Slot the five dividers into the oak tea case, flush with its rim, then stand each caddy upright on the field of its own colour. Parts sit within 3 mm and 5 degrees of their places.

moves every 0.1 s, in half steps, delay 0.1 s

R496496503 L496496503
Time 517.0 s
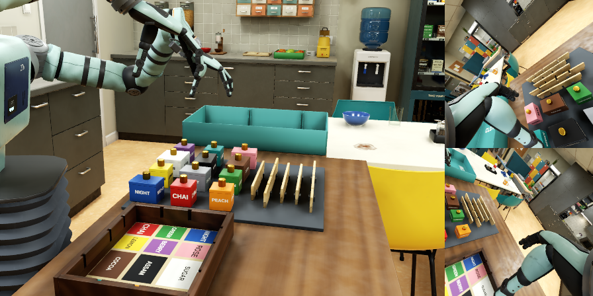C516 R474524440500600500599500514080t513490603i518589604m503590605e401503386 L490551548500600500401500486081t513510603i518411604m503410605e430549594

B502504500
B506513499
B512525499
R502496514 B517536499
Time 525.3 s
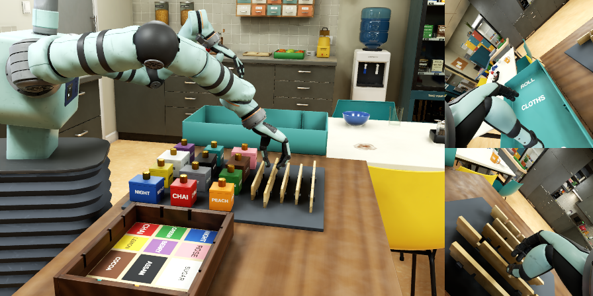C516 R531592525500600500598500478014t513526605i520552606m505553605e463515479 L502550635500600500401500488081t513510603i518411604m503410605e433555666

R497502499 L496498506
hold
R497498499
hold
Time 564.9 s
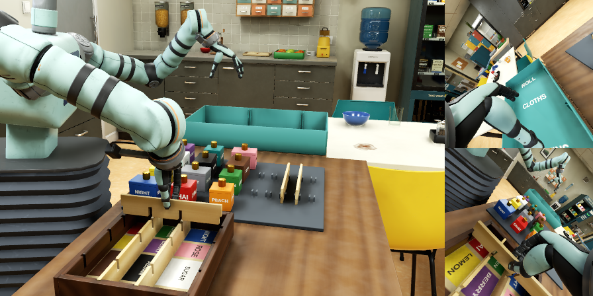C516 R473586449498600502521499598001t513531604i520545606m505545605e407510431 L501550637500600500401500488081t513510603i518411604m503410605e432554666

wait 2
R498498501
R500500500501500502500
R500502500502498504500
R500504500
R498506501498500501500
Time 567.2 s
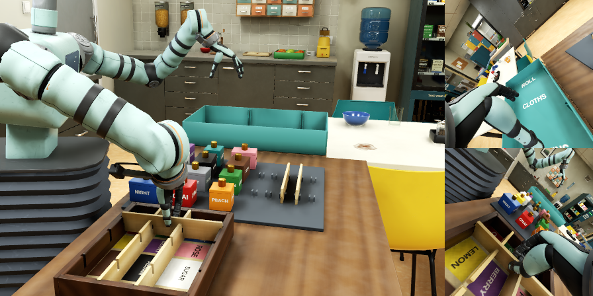C516 R473595449496600502520499598001t513531604i520545606m505545605e410516431 L501550637500600500401500488081t513510603i518411604m503410605e432554666

R496506502
R496506502
hold
hold
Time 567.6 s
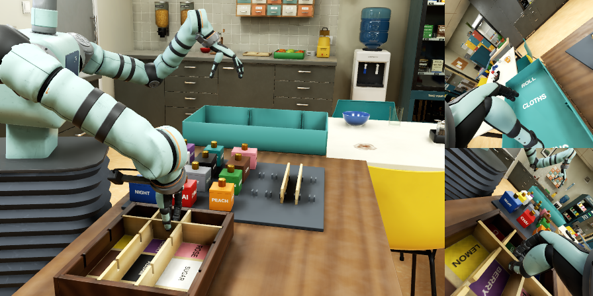C516 R473597449498600502520498598001t513531604i520545606m505545605e410516430 L501550637500600500401500488081t513510603i518411604m503410605e432554666

hold
Rt501508497i499495498m500496498
Rt500501500i500499500m500499500
R498496501t500499500i500501500m500501500
R498490501t500499500i500502500m500502500
R498470501t500498500i500502500m500502500
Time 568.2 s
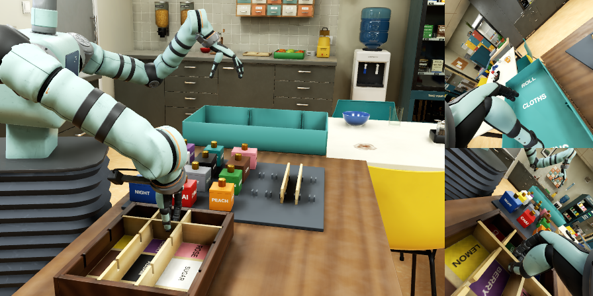C516 R473597449498600502520498598004t513529605i520546606m505546605e410516430 L501550637500600500401500488081t513510603i518411604m503410605e432554666

R501448506499494498500t500498500i500503500m500503500
R515448524499464498500t500496500i500506500m500505500
R532458540500430500500t500498500e562538511
R543472549500414500500m500503500e590548522
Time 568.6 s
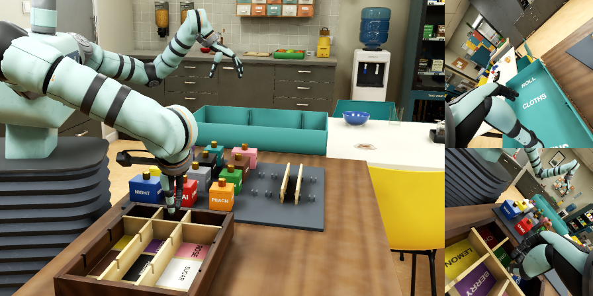C516 R475588452498600501501499600011t513526605i520551606m505550605e411515431 L501550637500600500401500488081t513510603i518411604m503410605e432554666

R547482553498408501500
R544488552498408501500
R542490553500408500500
R541490554499408498500
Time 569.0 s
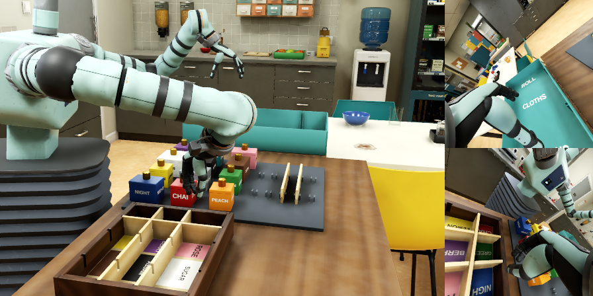C516 R486585462498600500436499577014t513526605i520553606m505552605e431524438 L502550636500600500401500488081t513510603i518411604m503410605e433554667

R541492554499408498500
R541494554500408500500
R542494553500408500500
R543494550499408498500
